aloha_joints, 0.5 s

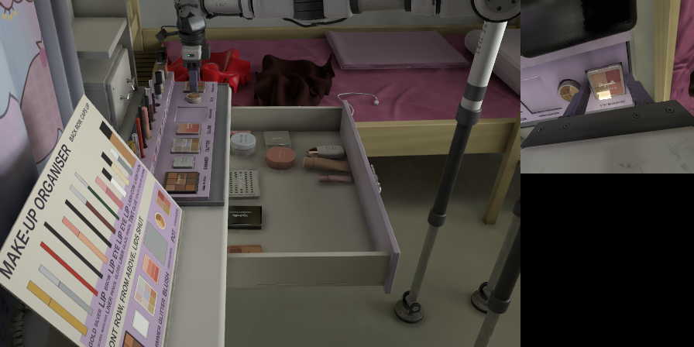R joints 26 81 100 27 85 77 137, 786 -441 155, 0 0 -100, -17 -99 0, 64. Torso joints 667. Base. Camera 884 899 804, -17 -80 -58, -98 20 2
[0.447, 1.407, 1.747, 0.465, 1.490, 1.350, 2.396, 0.59, 0.667, 0.000, 0.000, 0.000]

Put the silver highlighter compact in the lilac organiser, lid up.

[0.387, 1.439, 1.750, 0.591, 1.493, 1.364, 2.324, 0.60, 0.667, 0.000, 0.000, 0.000]
